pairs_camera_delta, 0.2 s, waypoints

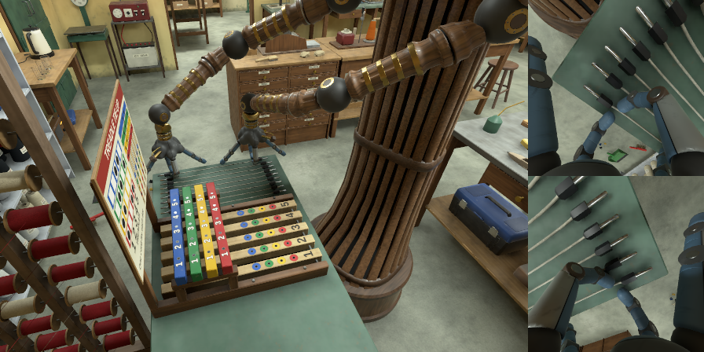R -400 -10 1359, 3 81 58, -51 -49 71, 14, tips 0 -17 163, 144 0 159, 0 17 163, -144 0 159. L -49 -71 1433, 3 82 58, 21 56 -80, 13, tips 0 17 163, 145 0 159, 0 -16 163, -145 0 159. Base. Camera 853, -1 -77 -63

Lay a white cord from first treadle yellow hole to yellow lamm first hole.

R: position x=+0 y=+5 z=+4 rotation rx=+0.1 ry=-0.2 rz=+0.2 thumb thumb_x=+0 thumb_y=+0 thumb_z=+0 index index_x=+3 index_y=+0 index_z=-3 middle middle_x=+0 middle_y=-1 middle_z=-1 ring ring_x=-3 ring_y=+0 ring_z=-3 | L: position x=+0 y=+5 z=+4 rotation rx=+0.2 ry=-0.1 rz=+0.2 grip=+1 thumb thumb_x=+0 thumb_y=+1 thumb_z=+0 index index_x=+1 index_y=+0 index_z=-1 middle middle_x=+0 middle_y=+0 middle_z=-1 ring ring_x=-1 ring_y=+0 ring_z=-1 | base forward=+0 left=+0 turn_left=+0.0
